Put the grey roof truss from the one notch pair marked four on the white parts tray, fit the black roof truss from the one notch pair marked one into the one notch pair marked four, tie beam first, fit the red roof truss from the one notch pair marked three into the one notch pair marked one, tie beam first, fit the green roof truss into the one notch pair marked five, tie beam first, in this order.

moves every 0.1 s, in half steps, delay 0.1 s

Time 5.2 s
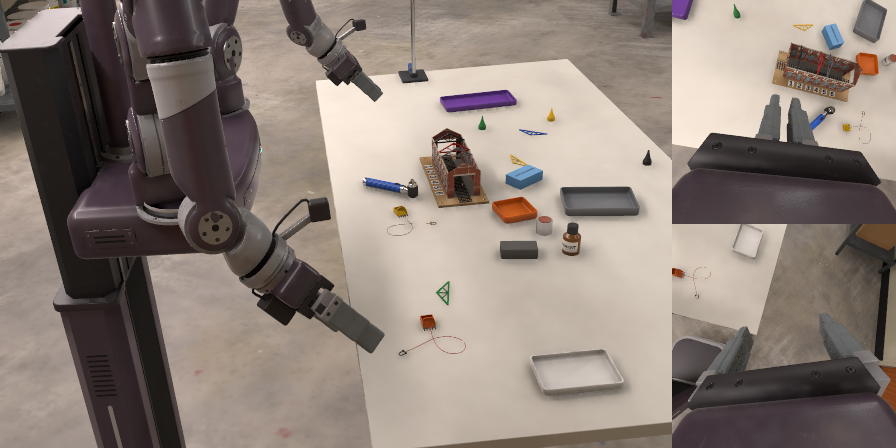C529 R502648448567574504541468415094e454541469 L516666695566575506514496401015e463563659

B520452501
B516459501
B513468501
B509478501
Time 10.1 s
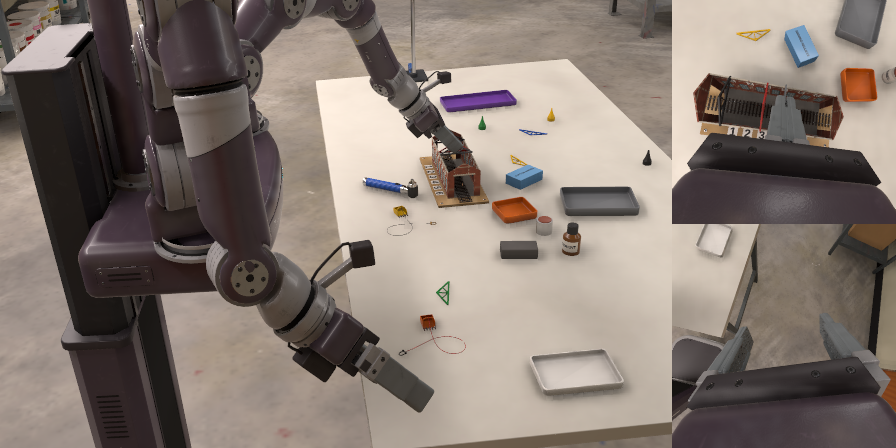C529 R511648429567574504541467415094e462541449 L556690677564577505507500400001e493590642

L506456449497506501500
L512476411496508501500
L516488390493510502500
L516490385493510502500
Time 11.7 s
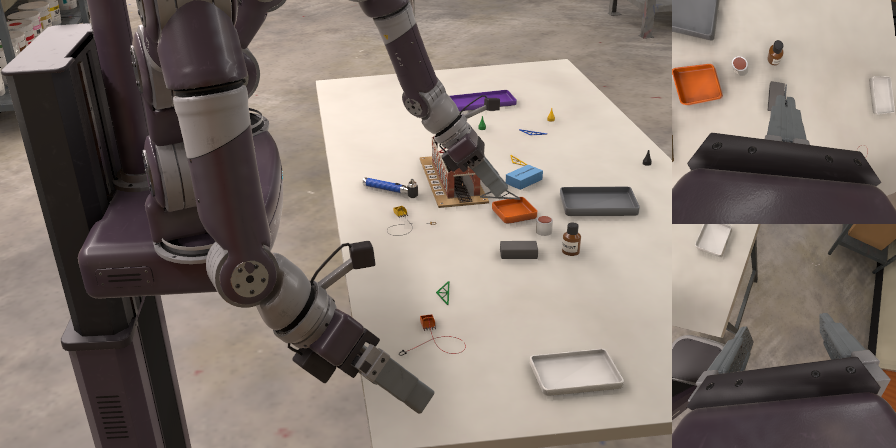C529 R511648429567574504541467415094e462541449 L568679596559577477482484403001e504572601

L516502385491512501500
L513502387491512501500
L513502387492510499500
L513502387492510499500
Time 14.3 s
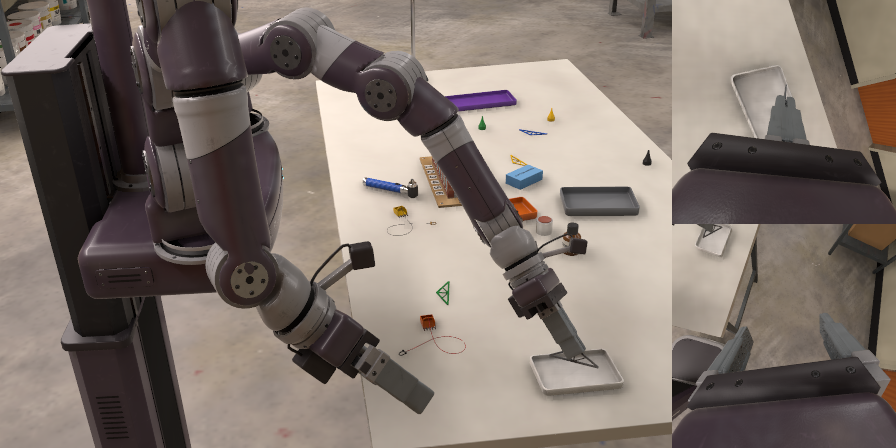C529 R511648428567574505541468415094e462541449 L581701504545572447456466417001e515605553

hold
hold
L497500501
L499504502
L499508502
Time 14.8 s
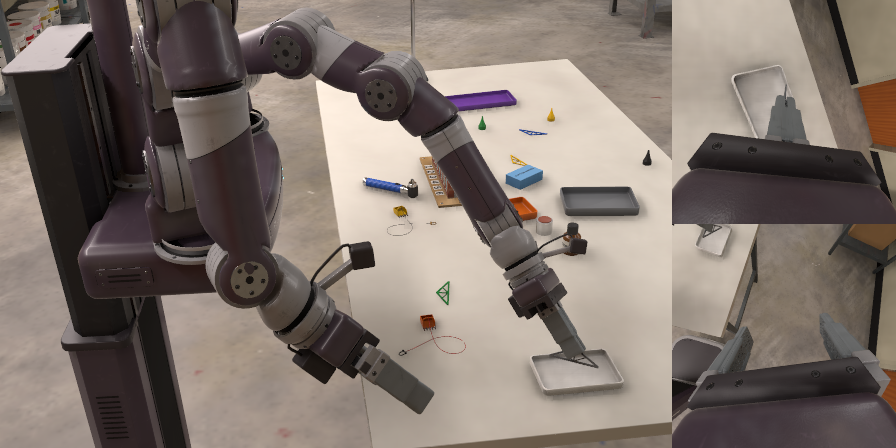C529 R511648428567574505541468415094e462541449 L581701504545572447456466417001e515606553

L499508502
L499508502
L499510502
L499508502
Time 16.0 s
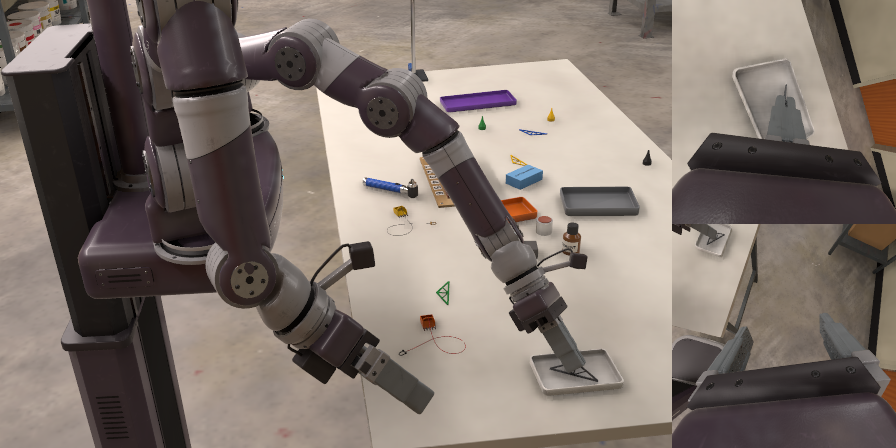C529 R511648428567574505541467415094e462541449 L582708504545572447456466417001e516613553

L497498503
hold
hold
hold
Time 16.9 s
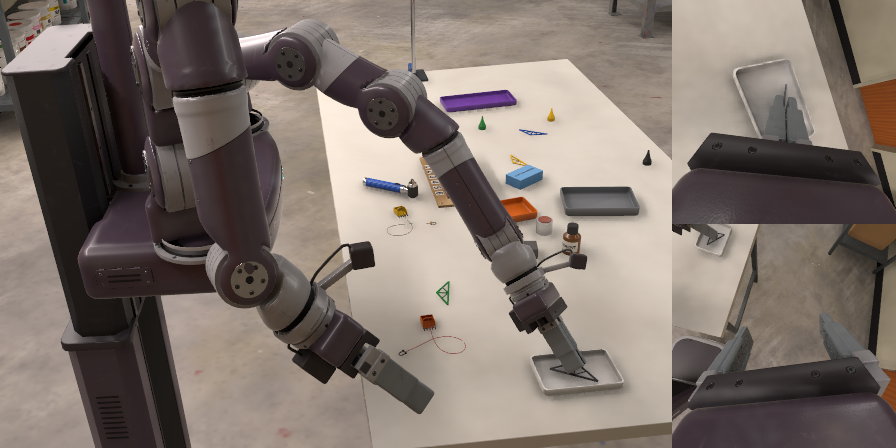C529 R511648428567574505541468415094e462541449 L582708504545572447456466417015e516612553

L496486505
L494472506
L491458510
L490450512
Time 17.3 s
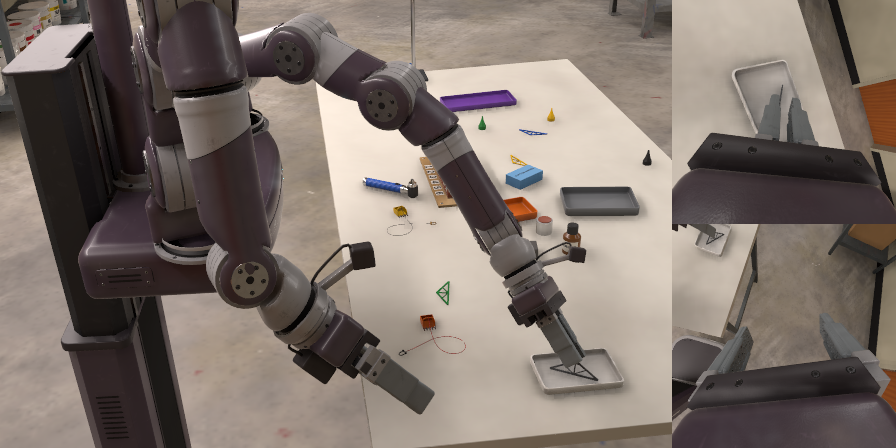C529 R511648428567574505541468415094e462541449 L581703505545572447456466417015e515607554

L493454510
L493464508
hold
hold
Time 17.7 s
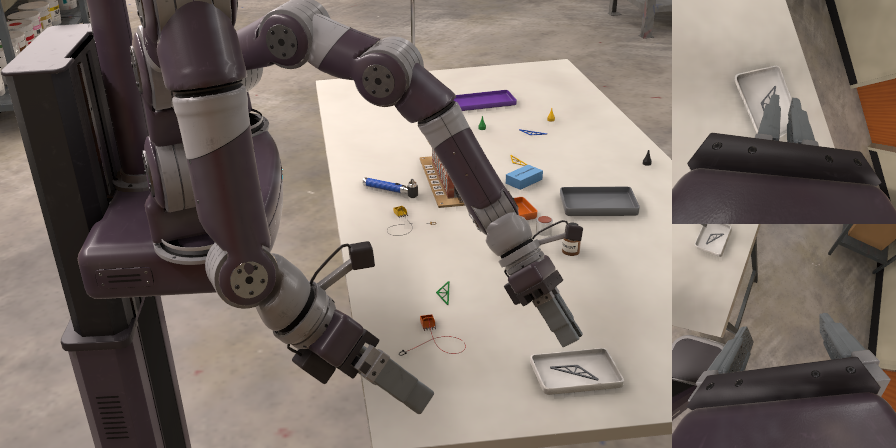C529 R511648428567574505541468415094e462541449 L579696507545572447456466417015e514599555

hold
hold
L497462501
L497430503
L497420510
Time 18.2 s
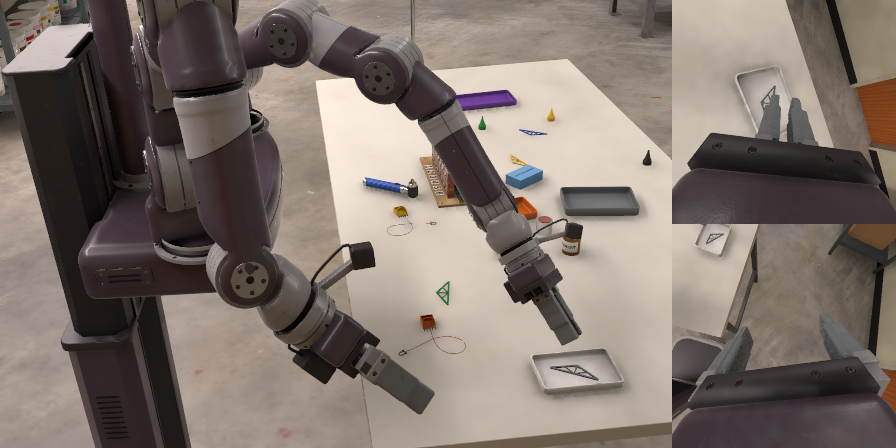C529 R511648428567574505541468415094e462541449 L580694507545572447456466417015e514597555

L495430523502498501500
L492452558504496499500
L489476595504492499500
L484490615504490499500
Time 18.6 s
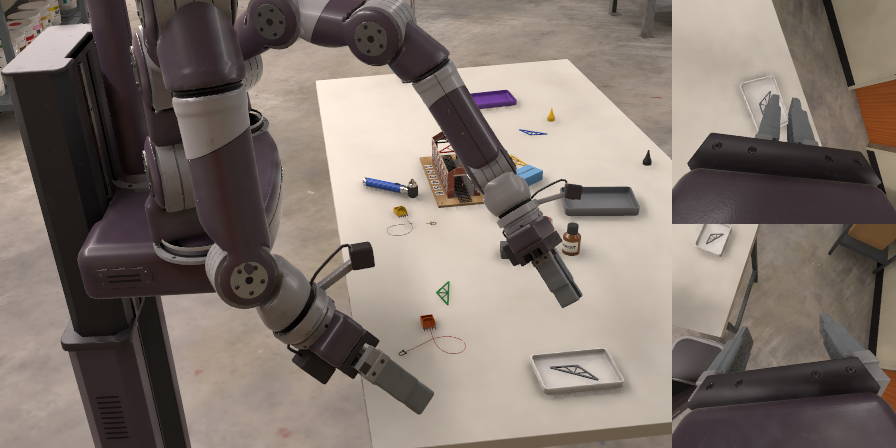C529 R511648428567574505541468415094e462541449 L579680512546572449457467416015e512583558

L483494618506490500500
L483494618506490500500
L483496618506490500500
L483496618506490500500
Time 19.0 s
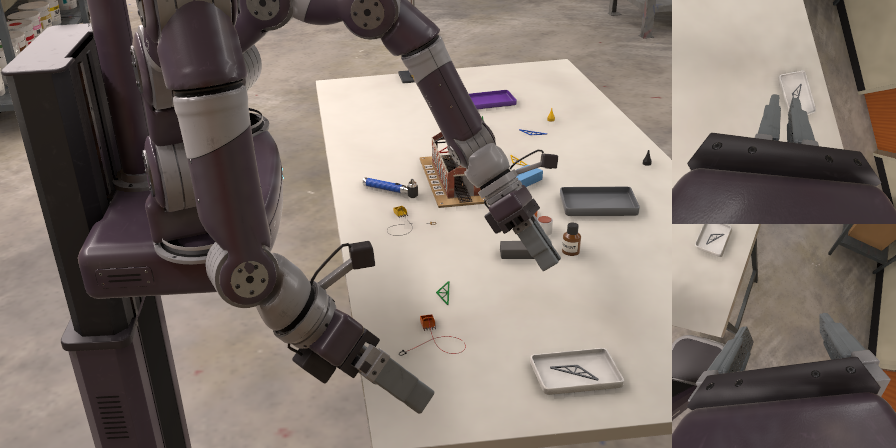C529 R511648429567574505541468415094e462541449 L576678536550574455463471412015e510577570

L484496621506490500500
L484496621507490498500
L483498620507490498500
L483498620508490501500
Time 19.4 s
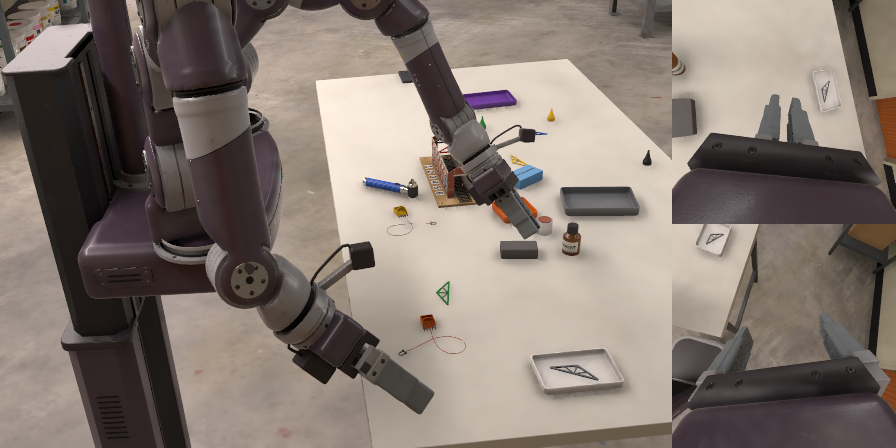C529 R511648428567574505541468415094e462541449 L573677560553575461469475408015e507573583

L483498618508490501500
L485498619507490498500
L483500620507490498500
L483500620506488500500
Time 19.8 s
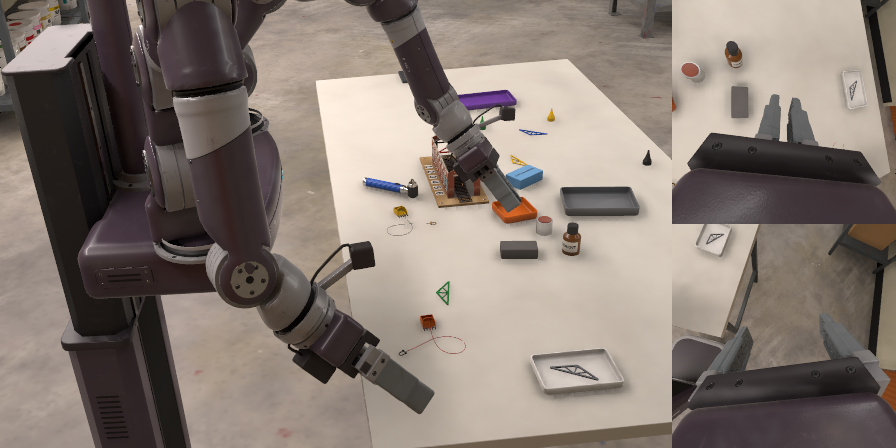C529 R511648428567574505541468415094e462541449 L570677584556576468475479405015e505572596

L483500620506488500500
L483500620507490498500
L483500620507490498500
L483502618506490500500
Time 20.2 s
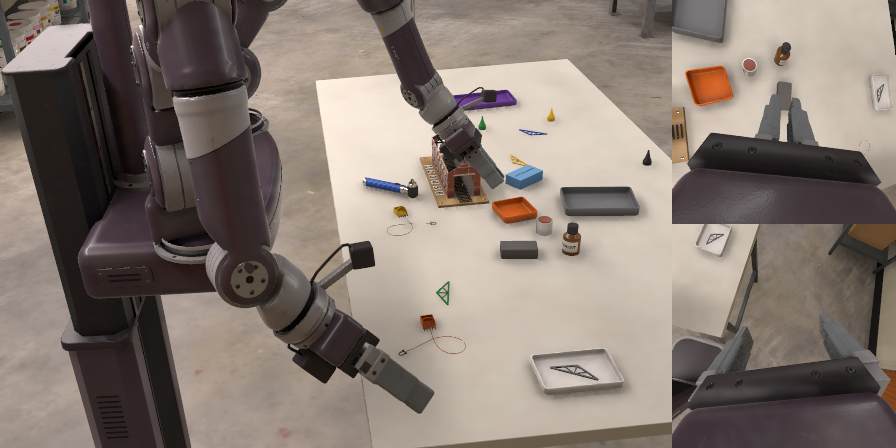C529 R511648429567574505541468415094e462541449 L566677608559577476482483403015e502572609

L483502618508488501500
L483504618509488499500
L483504620507488498500
L483502620507490498500
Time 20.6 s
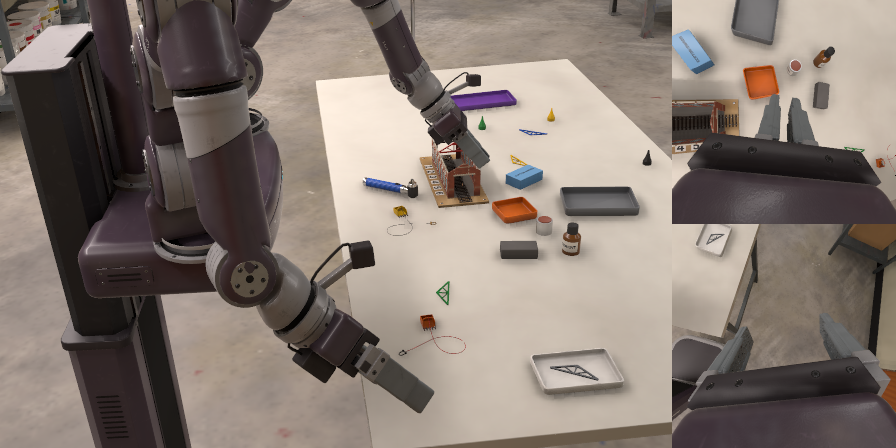C529 R511648429567574505541467415094e462541449 L563678632561578483489488401015e499574621

L483502618507490498500
L483504618507490498500
L484506617506488500500
L483506618508488501500
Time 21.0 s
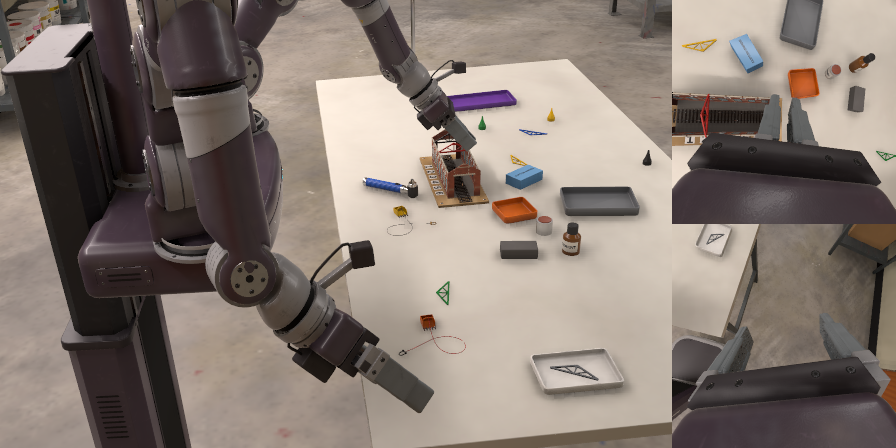C529 R511648429567574505541467415094e462541449 L560679657563577491495492400015e495578633

L483506618509488499500
L484506617507490498500
L482506614507490498500
L484508602507490498500
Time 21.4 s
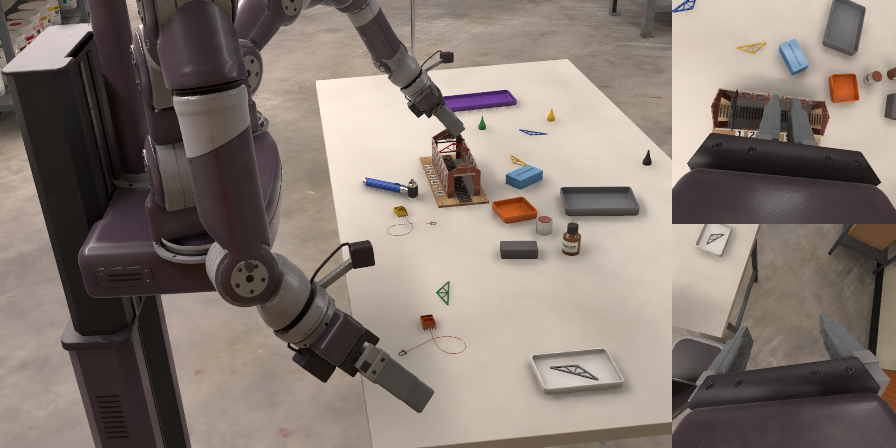C529 R511648429567574505541467415094e462541449 L557681681563577498502496400015e491586644

L488510582507492498500
L493514548504494499500
L496516518
L499510502
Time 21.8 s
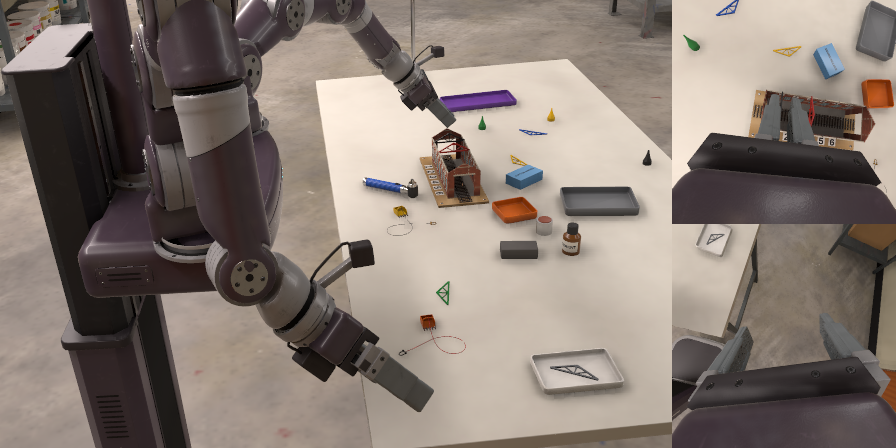C529 R511648429567574504541467415094e462541449 L555683698564577504507499400015e489595650

hold
hold
hold
hold
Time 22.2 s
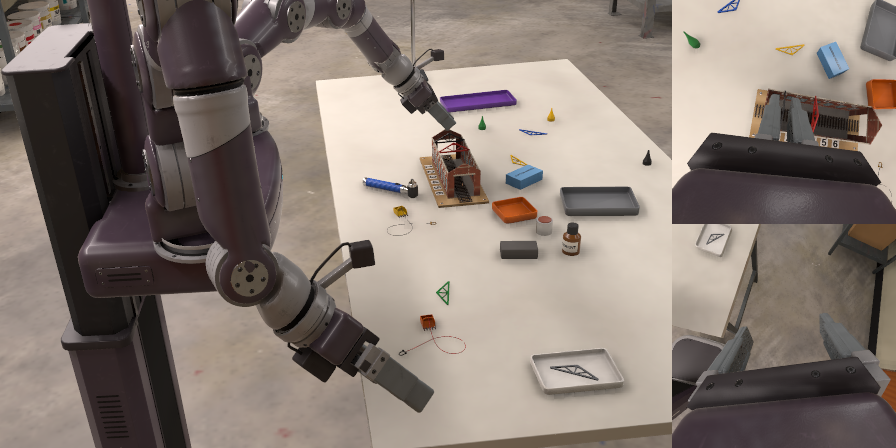C529 R511648429567574504541467415094e462541449 L555685698564577505508500400015e489597650

hold
L499498497
hold
L499498497
L499498497
hold
L499500497
L499510496
L499522496
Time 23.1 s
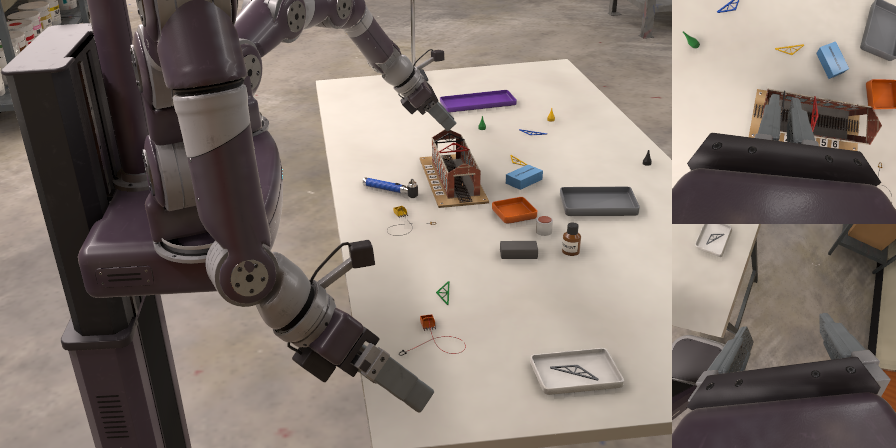C529 R511648429567574504541467415094e462541449 L555686698564577505508500400015e489597650

L499530496
L499532497
L498522499
L498510499
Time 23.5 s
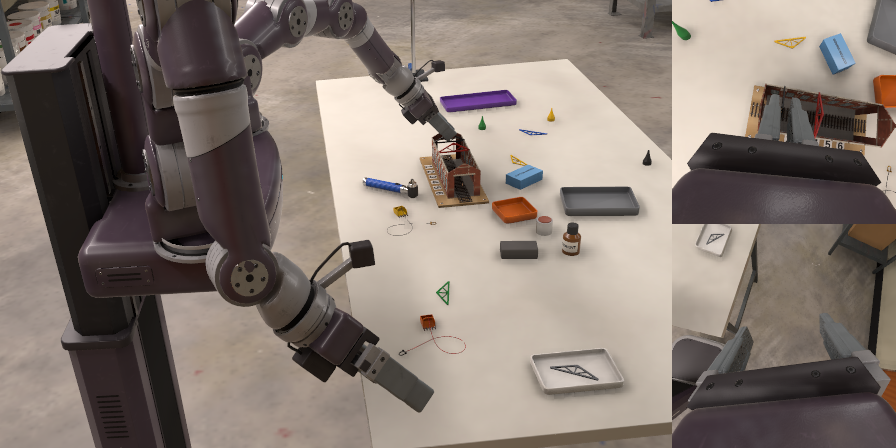C529 R511648429567574504541467415094e462541449 L555692698564577505508500400015e489603650

hold
hold
hold
L498498499500500500485
hold
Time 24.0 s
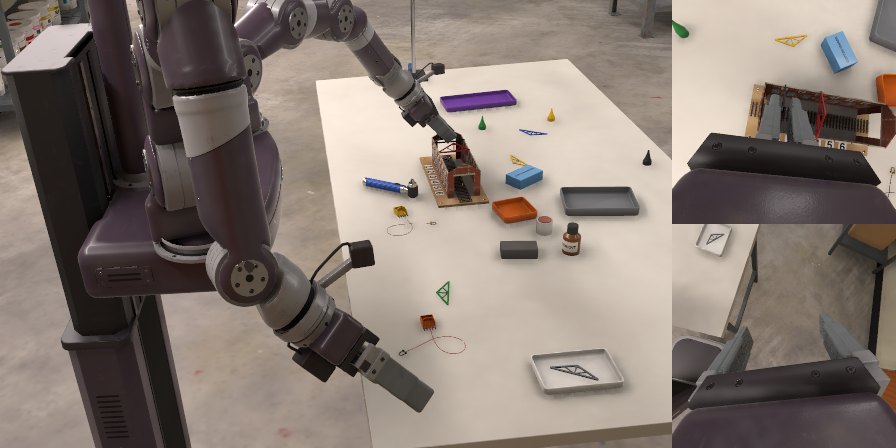C529 R511648429567574504541467415094e462541449 L555693698564577505508500400015e489603650

hold
hold
hold
hold
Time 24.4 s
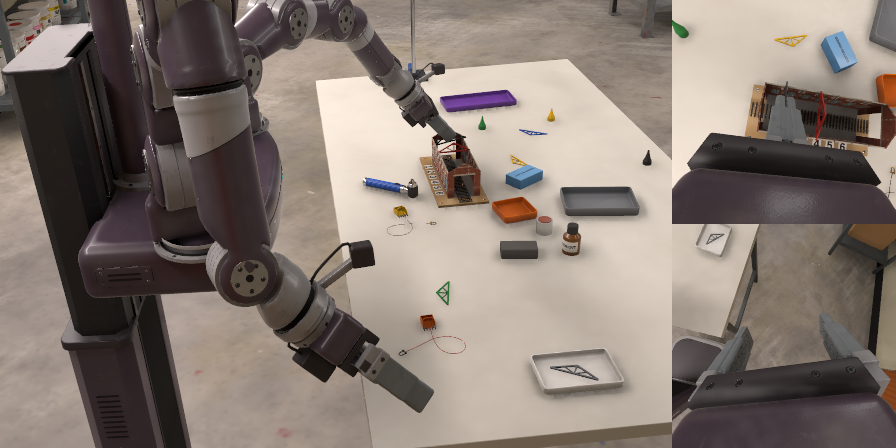C529 R511648429567574504541467415094e462541449 L555693698564577505508500400001e489604650

hold
hold
L496496499
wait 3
L496486499
L497472497
L496456492
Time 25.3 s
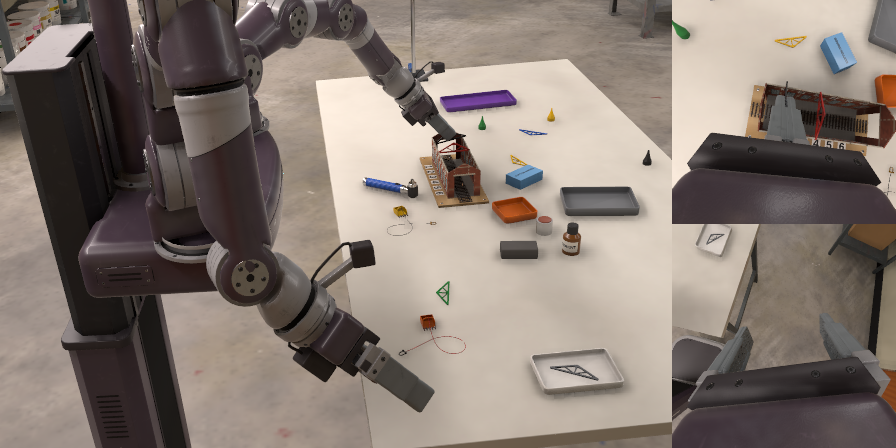C529 R511648429567574504541467415094e462541449 L555691698564577505508500400002e489603650

L499450483
L503462457
L505484430498502499500
L506496416
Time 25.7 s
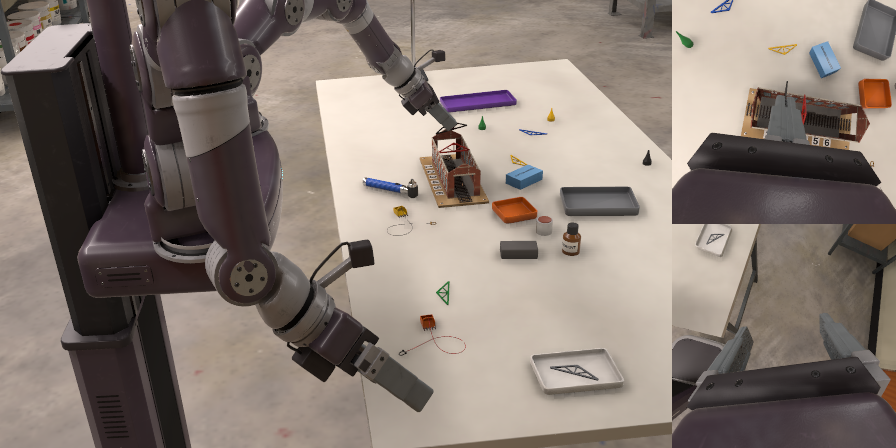C529 R511648429567574504541467415094e462541449 L555684692564577505508500400001e489593648

L503502417500502500500
L501518444
L500532473
L501530492
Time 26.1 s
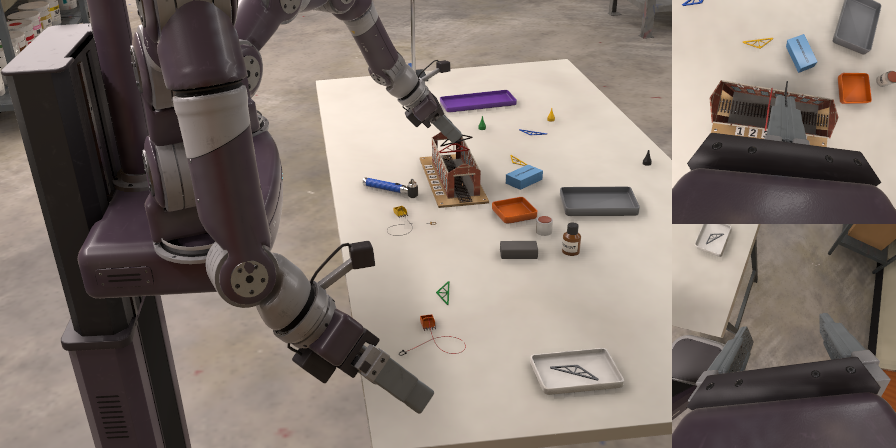C529 R511648429567574505541467415094e462541449 L556686678564577505507500400001e492587641

L498518499
hold
hold
hold
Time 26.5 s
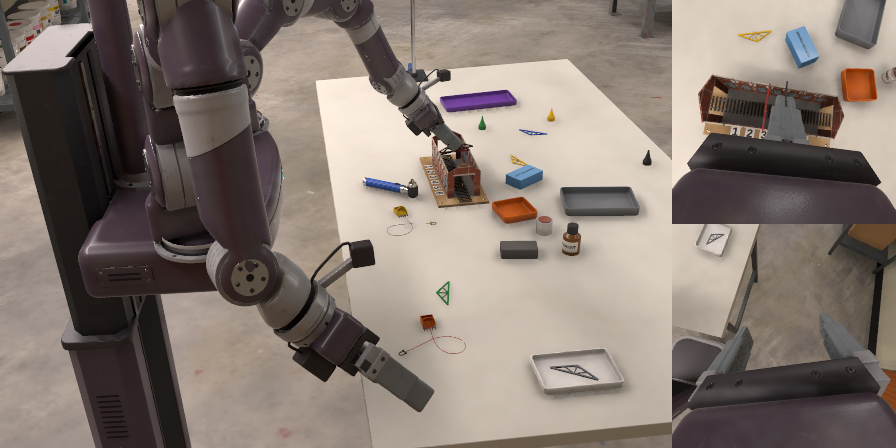C529 R511648429567574504541467415094e462541449 L556690678564577504507500400001e492591641

hold
L500498500
hold
hold
hold
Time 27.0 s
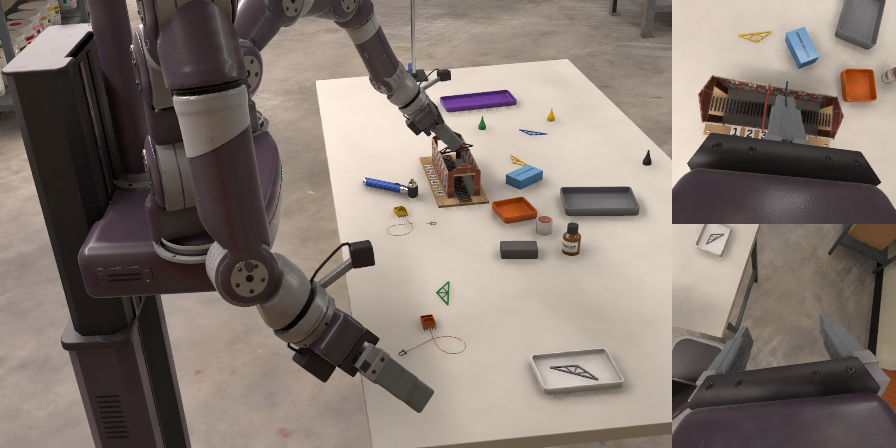C529 R511648429567574504541467415094e462541449 L556690678564577504507500400001e492591641

L501502498
L503512499500498500500
L502514501
L500510500
L498504499
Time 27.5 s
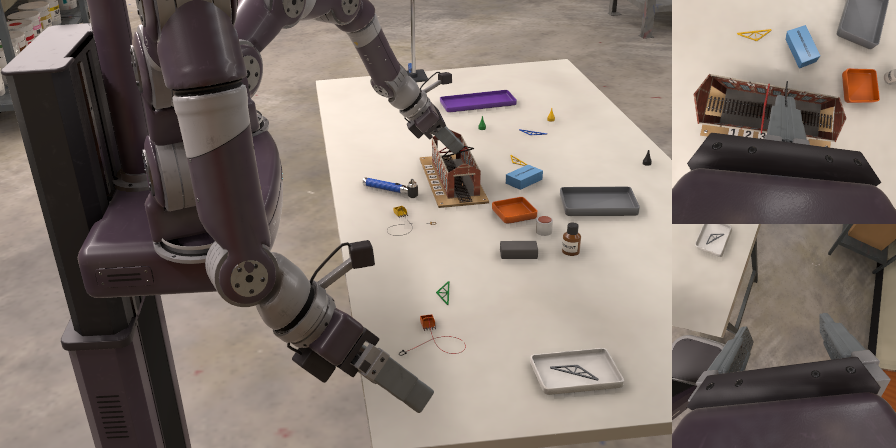C529 R511648429567574504541467415094e462541449 L557692678564577505508500400001e493593641

L499502497
L499502497
L499502497
L499502497
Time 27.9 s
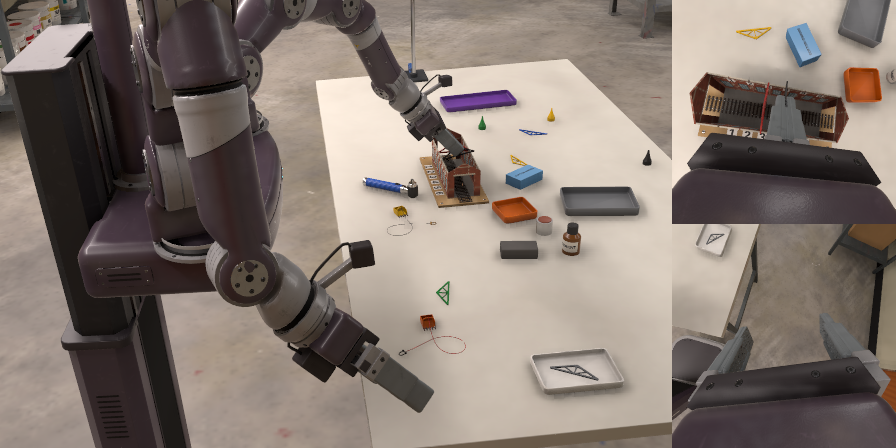C529 R511648429567574504541467415094e462541449 L557693677564577505508500400001e493594641

L499502497
L497502497
L497502497
L499502497
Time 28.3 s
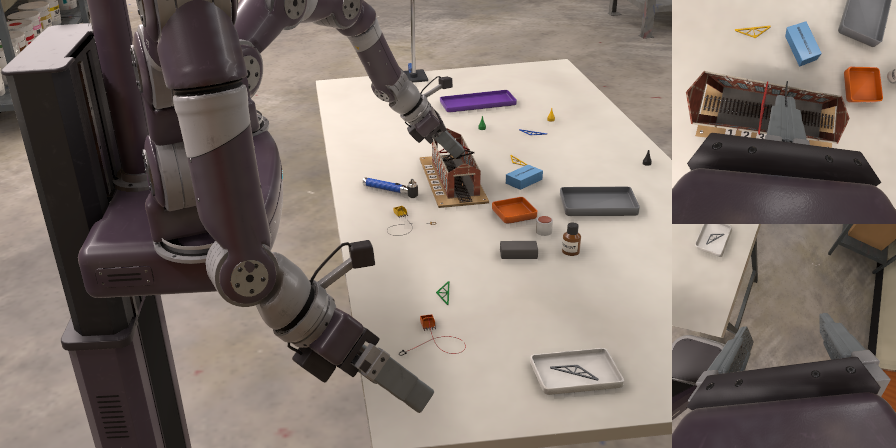C529 R511648429567574504541467415094e462541449 L557694677564577505508500400001e493594641

L499504497
L499504496
L497504495
L497504495
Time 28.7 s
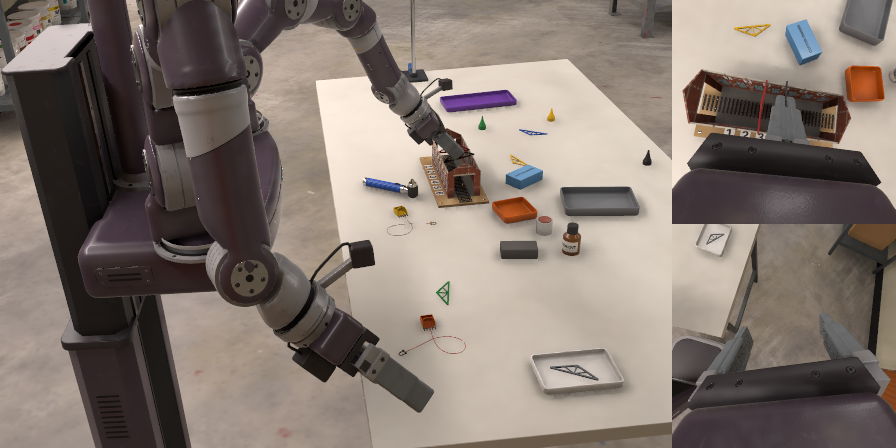C529 R511648429567574504541467415094e462541449 L557695677564577505508500400001e493595641

hold
hold
L498504499
hold
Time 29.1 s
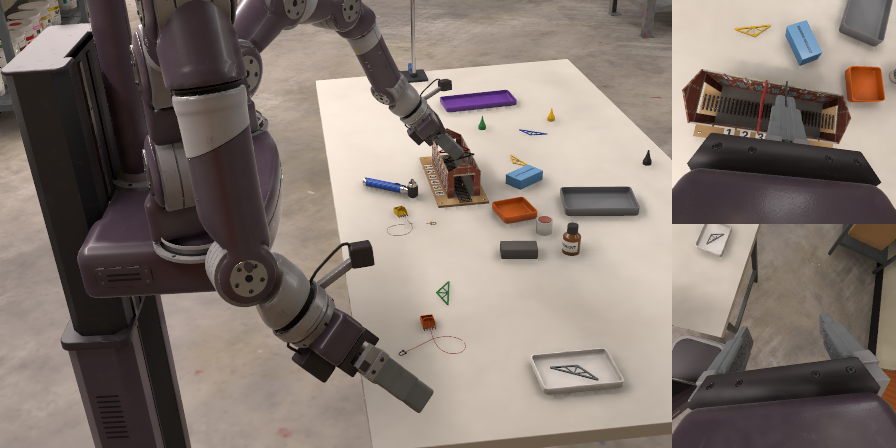C529 R511648429567574504541467415094e462541449 L557695677565576506508500400001e493596641

hold
L498504499
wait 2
L498496499
L498490499499500504500
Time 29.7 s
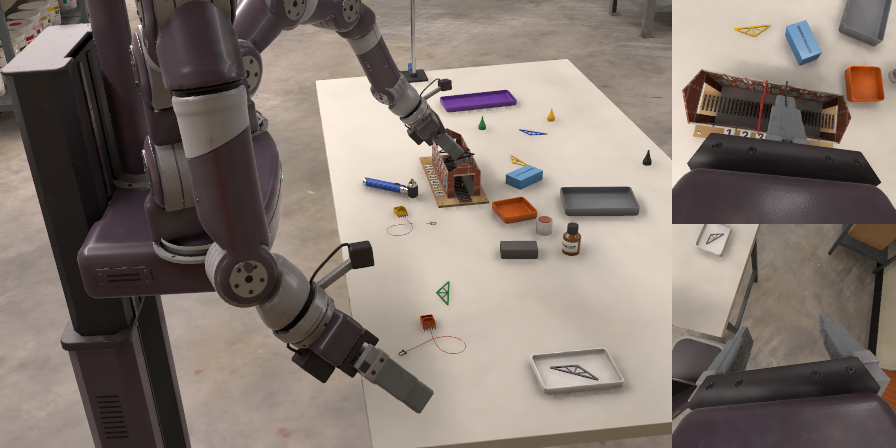C529 R511648429567574505541467415094e462541449 L557695677565576505508500400001e493596641

L501486498498500512500
L501484498498502525500
L501484498497502530500
L499486497497500528500
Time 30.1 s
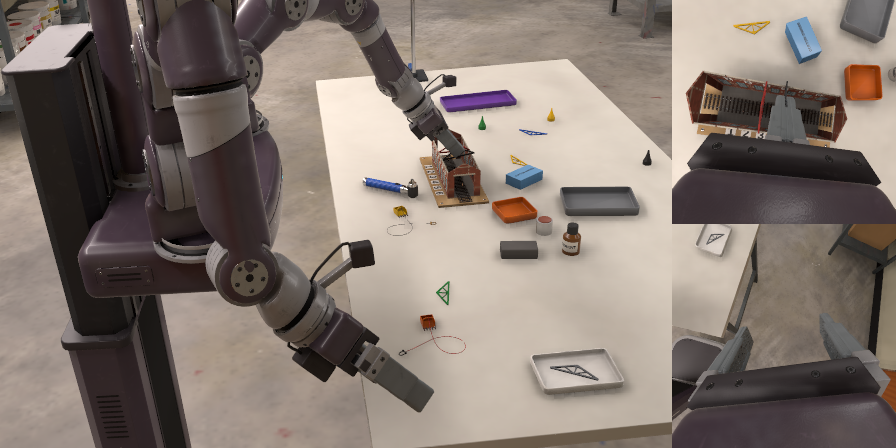C529 R511648429567574504541467415094e462541449 L557693677558582504507500400001e495592641

L495490496500500519500
L493494496
L493498496
hold
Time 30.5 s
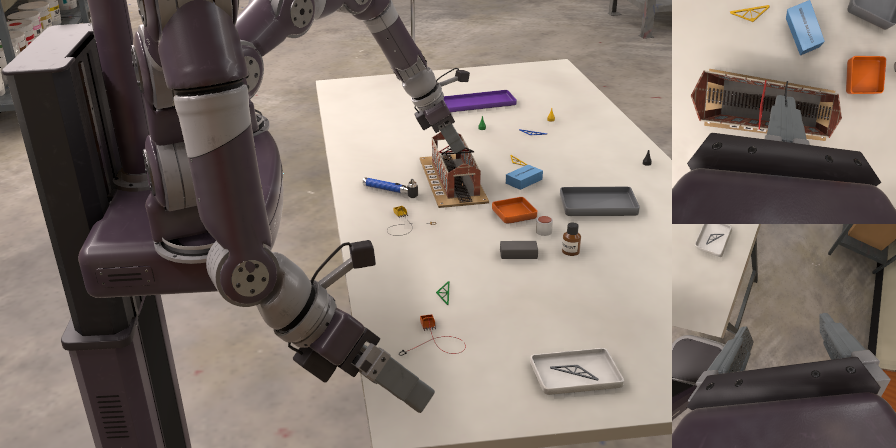C529 R511648429567574504541467415094e462541449 L557691676546589503507500400001e499587641

hold
hold
L498500499500500500507
L496502501500498500500
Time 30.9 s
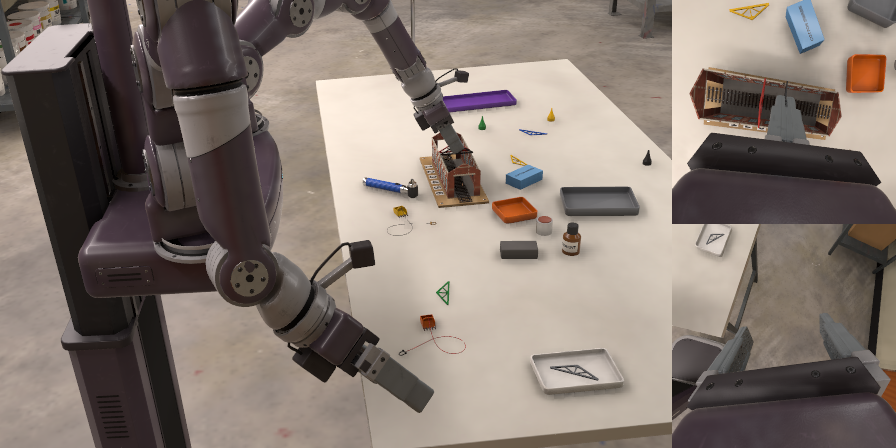C529 R511648429567574504541467415094e462541449 L556691676546589503507500400001e499587641

L494504500
L494504498
L498502499
L500502500
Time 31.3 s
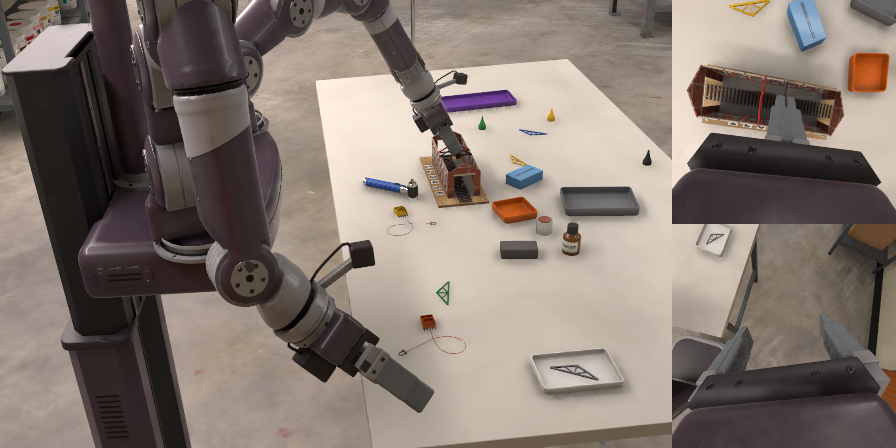C529 R511648429567574504541467415094e462541449 L556692676546589504508500400002e499588641

L498502499
hold
L496502499
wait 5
L498502499500500500490
